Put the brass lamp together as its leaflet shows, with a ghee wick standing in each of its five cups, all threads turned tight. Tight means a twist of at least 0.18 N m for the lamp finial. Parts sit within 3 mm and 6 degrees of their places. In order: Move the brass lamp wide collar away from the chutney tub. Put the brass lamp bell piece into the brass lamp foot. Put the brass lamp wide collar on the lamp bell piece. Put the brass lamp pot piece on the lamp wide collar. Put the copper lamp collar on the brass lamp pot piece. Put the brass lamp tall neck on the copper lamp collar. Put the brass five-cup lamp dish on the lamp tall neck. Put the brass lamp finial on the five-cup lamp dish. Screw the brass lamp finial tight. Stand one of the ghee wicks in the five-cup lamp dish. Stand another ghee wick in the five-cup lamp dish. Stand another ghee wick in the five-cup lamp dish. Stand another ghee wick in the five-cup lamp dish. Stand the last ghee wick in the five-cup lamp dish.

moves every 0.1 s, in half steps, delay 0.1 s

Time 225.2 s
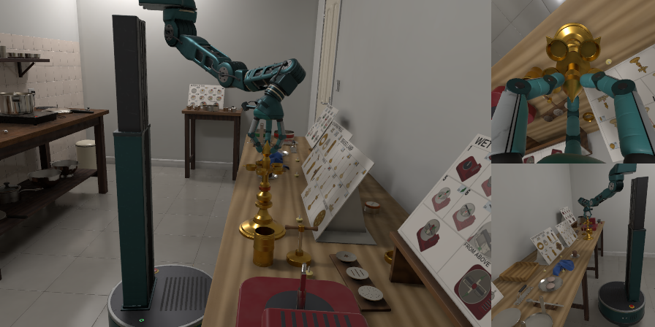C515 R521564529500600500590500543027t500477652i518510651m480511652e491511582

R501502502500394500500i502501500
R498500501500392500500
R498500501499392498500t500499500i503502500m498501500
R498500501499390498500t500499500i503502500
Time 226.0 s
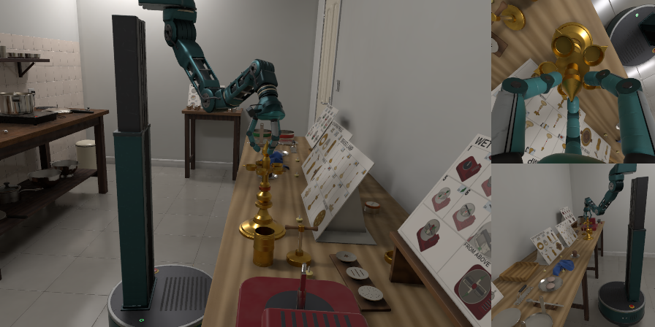C515 R521564529500600499454501589037t500474652i523513652m477513652e475535590

hold
hold
R500500500500504500500t500501500i499499500
R500500500500506500500t500504500i496498500m503498500
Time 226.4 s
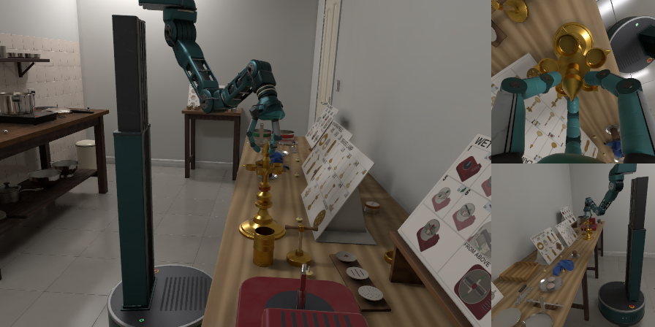C515 R521564529500600499453501588037t500473652i523513652m477513652e474536591

R500500500500506500500
R498500501500514500500t500504500i496498500
R498500501500550500500t500504500i497498500m503498500
R501500502500590500500m503498500
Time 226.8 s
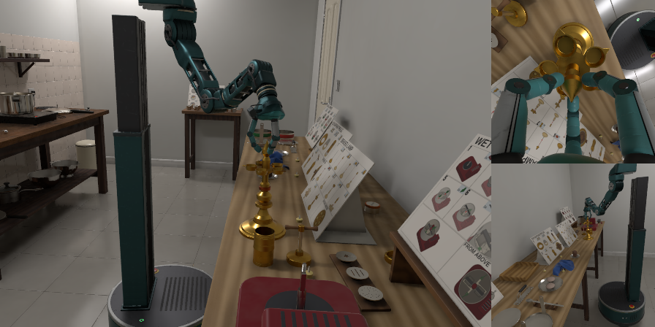C515 R521564529500600499470501596029t500477652i519511652m480512652e476535591

R503500501500606500500t500502499i496498498m503498499
R501500502501608502500t500510495i487493493m512493493
R500500500501610502500t500517491i479488487m520488488
R500498500500610500500t500518491m521488488
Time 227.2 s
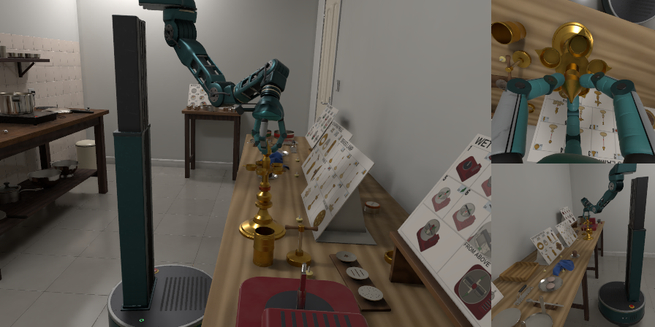C515 R521565529500600500549500587023t500478651i515509651m482510651e485526589

R501498497498606501500t500519491i479488487m523487486
R501498497498598501500t500521489i479488486m524486484
R498500496500566500500i479488487m524486485
R497500495500528500500i481489488m524486485
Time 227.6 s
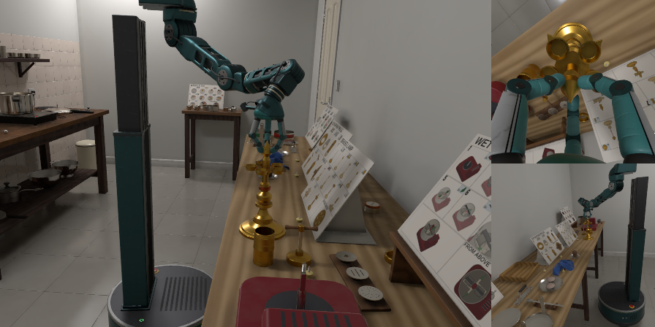C515 R521565530499600500592501538022t500478651i514508650m482510651e491511583

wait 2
Rt500518491i484490490m520487488
Rt500508497i493496497m509494496
Rt500499500i501500500m500500501
Rt500499500m499500500
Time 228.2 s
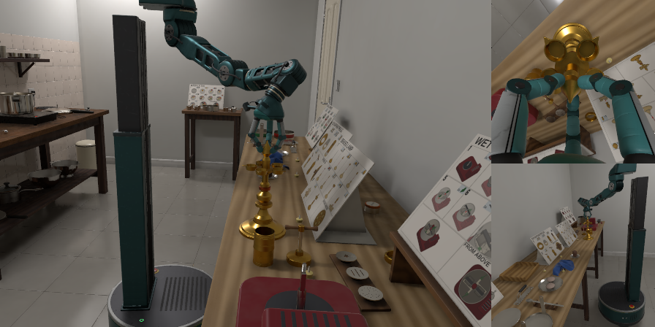C515 R521564529499600500593501536023t500478652i514508650m482510651e491510582

Rt500498500i501501500m499500500
Rt500497500i501500499m499500499
Rt500498500
R500500500m499500499
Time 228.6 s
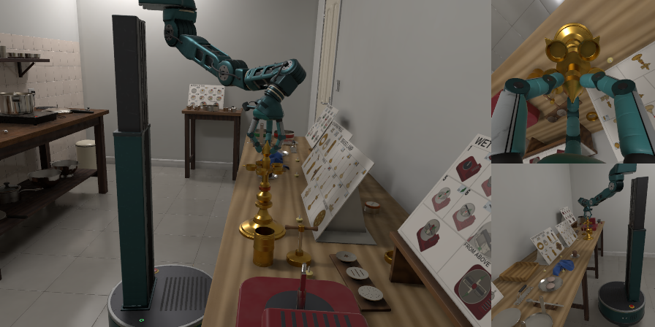C515 R521564529499600500594501535029t500476652i518510651m480512652e491510582

hold
hold
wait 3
R502500499i498499499
hold
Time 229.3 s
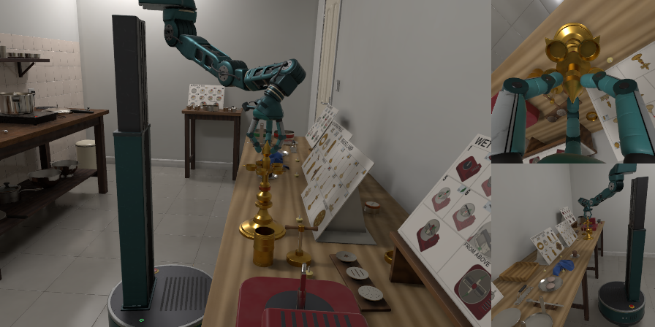C515 R521564529499600500594501535030t500475652i518510650m479512651e491510582

hold
R502494499500492500500
R500490500500484500500
R500488500500480500500
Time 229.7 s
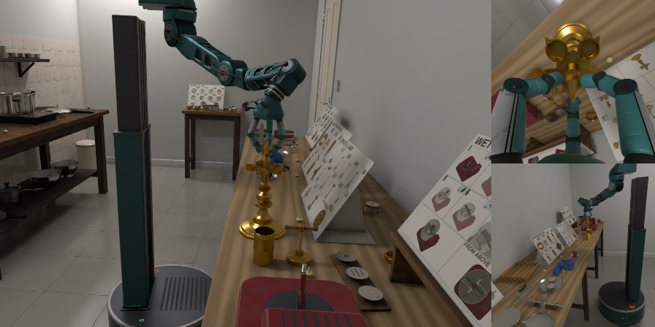C515 R521564529499600500593501537030t500475652i518510650m479512651e491510582

R498486501500478500500
R498484501500476500500i501500501
R498486501501476502500t500499500i505503502m499501501
R500486500500478500500t500498500i506503502m498501501
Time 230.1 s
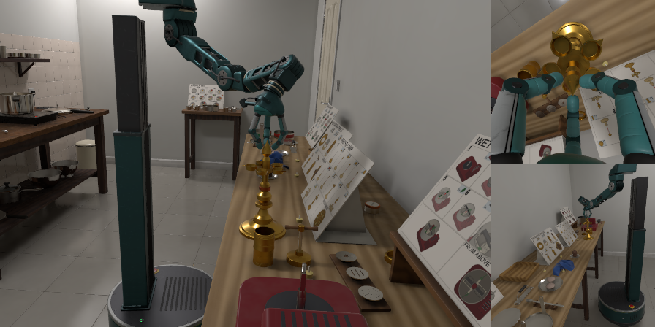C515 R521561529500600500585501552029t500475652i516509650m479512651e490515584

R503486501500478500500t500498501i505503502
R501488502500476500500i504502501m498501501
R500486500500476500500
R500484500500478500500
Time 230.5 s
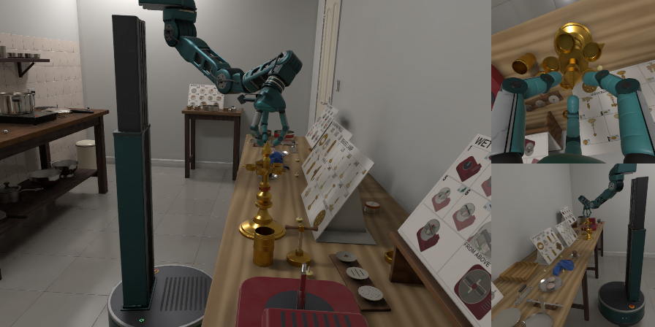C515 R521558529499600500575501567036t500473652i522513652m477513652e489518585

R498486501500478500500
R498486501500476500500
R500486500500476500500
R500486500500476500500
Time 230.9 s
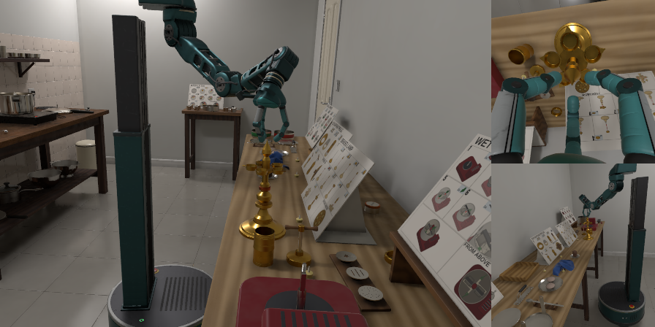C515 R521554529499600500560501580037t500473653i524514652m477513652e488520586

R502484504497478499500
R515472522491478495500
R530464548482476491500
R536468576477476489500
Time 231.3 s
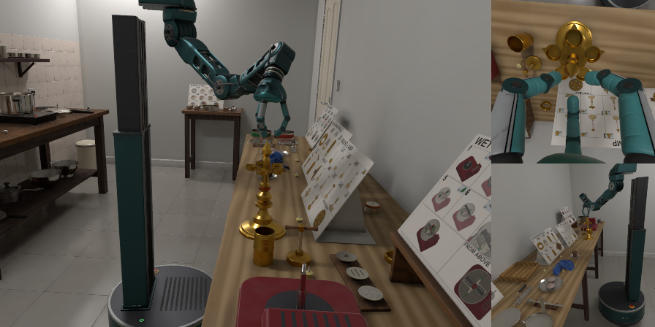C515 R523549532502600495545504589037t500473653i524514652m477513652e488526591

R538476597479478488500
R537486606483478488500
R533498606489476490500
R528508604491476491500
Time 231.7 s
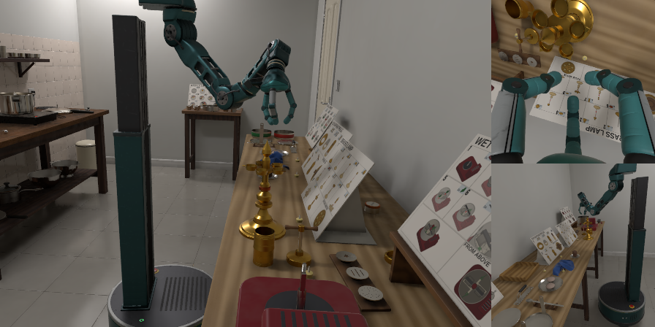C515 R532545553513597481529515595037t500473653i524514652m477514652e487537607

R525514603494476492500
R526518605497474495500
R524522606498472496500
R523528604499472498500
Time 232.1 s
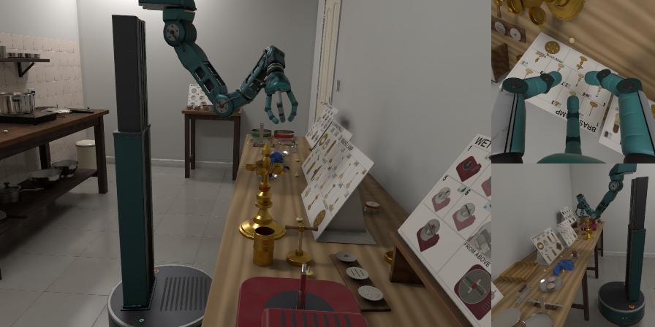C515 R538548576523595480511518598037t500473653i524514652m477514652e483545621

R525530603500470500500
R526532601501468502500
R525534599499468503500
R527536598500466504500
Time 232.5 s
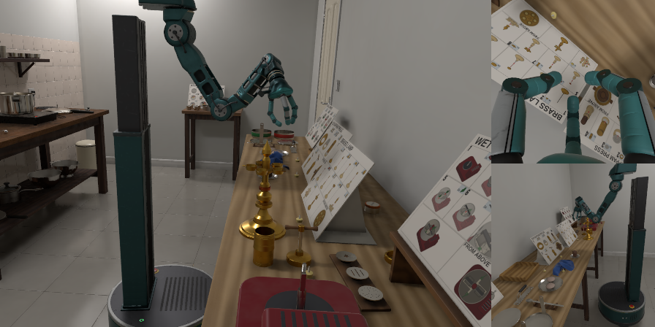C515 R544554598526595484488519597037t500473653i524514652m477514652e479549632

R528538600501464506500
R529538599501464506500
R531540598499464507500
R533538597499464507500
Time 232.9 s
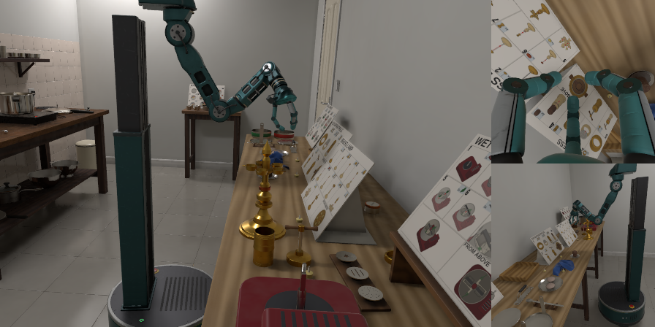C515 R550563620525596490462519591037t500473653i524514652m477514652e476551640

R535536596499464507500
R538536597499464507500
R536536598499464507500
R536532598500466504500
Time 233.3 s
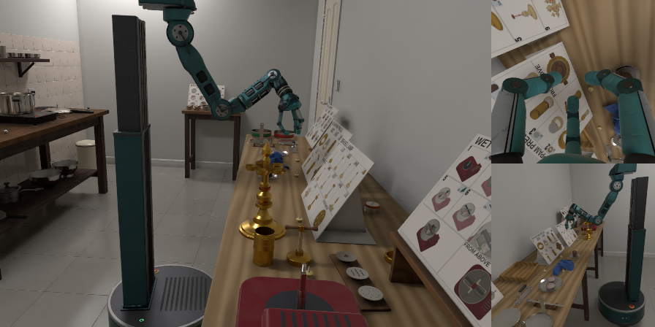C515 R558571642520598495438517576037t500473653i524514652m477514652e478549647

R536530598501466506500
R534530599501466506500
R532530600501468506500
R526530596502472508500
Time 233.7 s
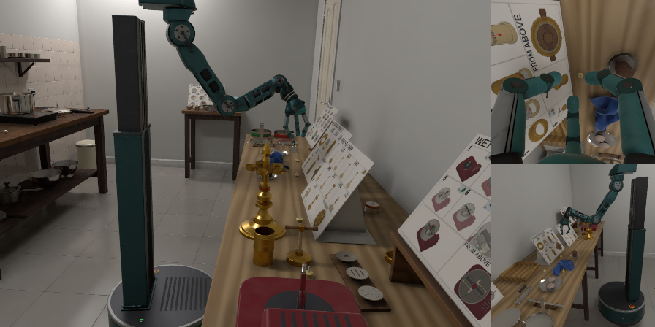C515 R564577661516599499421514560037t500473653i524514652m477514652e482545653

R522526587502476508500
R513522569503484507500
R507514548503490505500
R502508523502494504500
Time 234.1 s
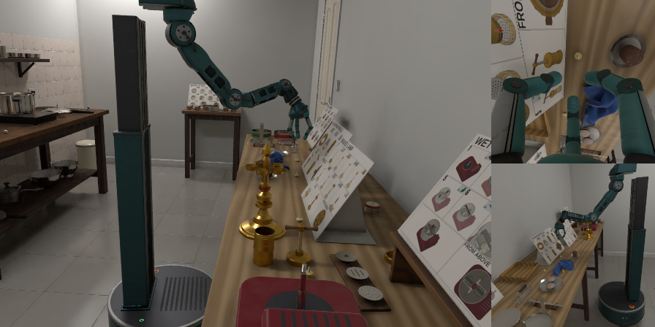C515 R569584682509600502411507545038t500473653i524514652m477514652e489538662

hold
R499500498502500499500
hold
hold
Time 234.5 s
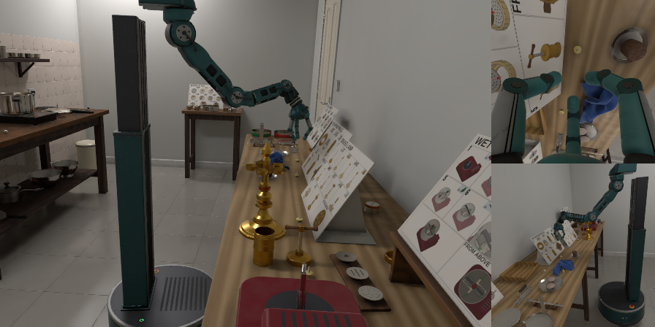C515 R569584683508600503410506543038t500473653i524514652m477514652e489538662

R500508500e500510500
R500524500e500524500
R500538500e500538500
R500548500e500544500
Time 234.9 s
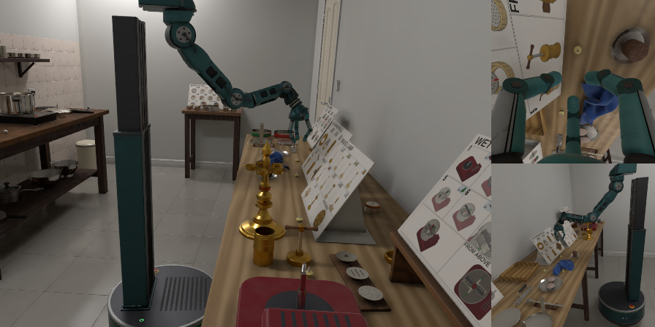C515 R569588683508600503410506543038t500473653i524514652m477514652e489542662

R500554500e497544499
R500546500e500540500
R500538500e500540500
R500536500e500540500
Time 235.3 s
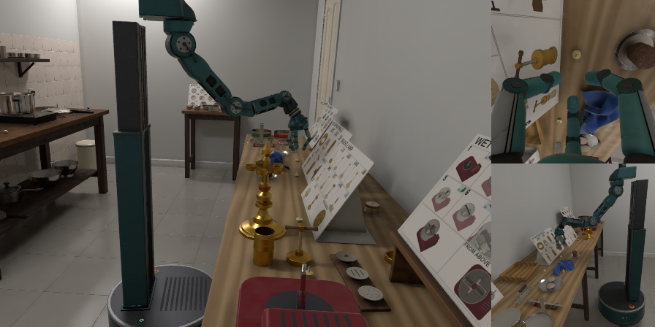C515 R569599683508600503410506543038t500473653i524514652m477514652e489552662

R500538500e500540500
R500534500e500540500
R500522500e501532502
hold
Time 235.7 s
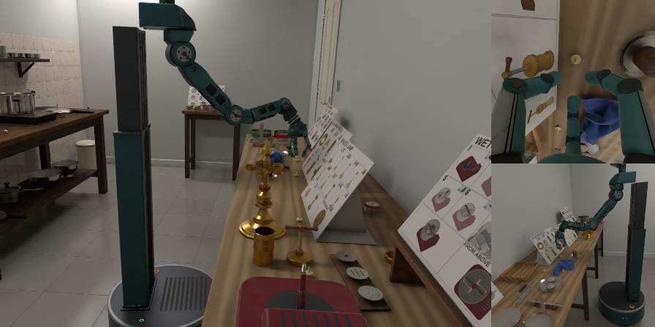C515 R569607683508600503410506543038t500473653i524514652m477514652e489560662

hold
hold
hold
hold
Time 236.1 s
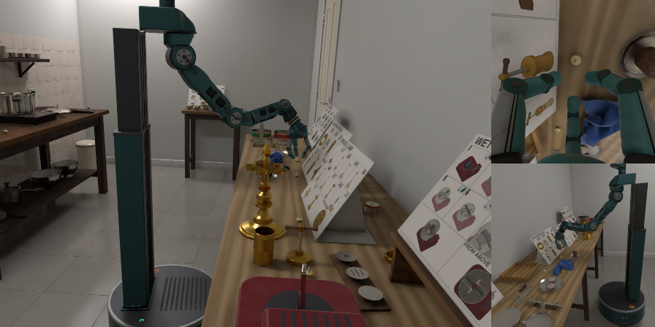C515 R569607683508600503410506543038t500473653i524514652m477514652e489560662

R501522497t500505500i497498500m504497500
R501546497
R501564497t500505500
R504570498t500503500i497498500m503498500
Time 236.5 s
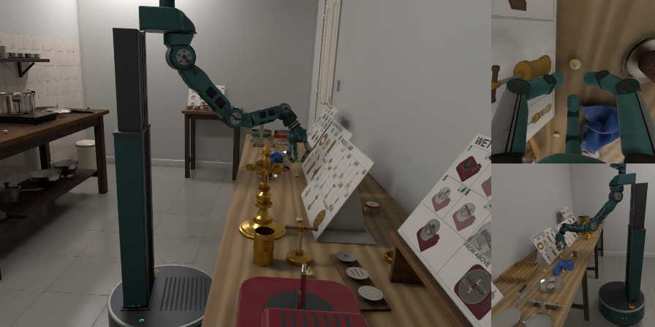C515 R569615683508600503410506543030t500478653i521512652m480511653e489560661

R502562499t500501500i499500500
R500544500t500505498i494497498m507496497
R500532500500500500500t500501500i499499500m501499500
R500526500t500503499i497499499m503498499
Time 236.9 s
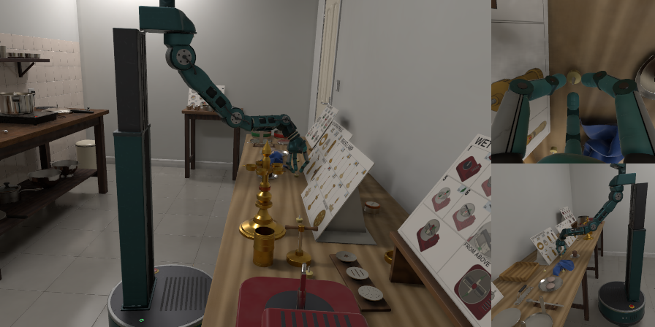C515 R569626683508600503410506543021t500482652i517510651m485509651e490559662

R499514498t500498501i500500501m498501501
Ri500500501m498501501
R500500500
hold
hold
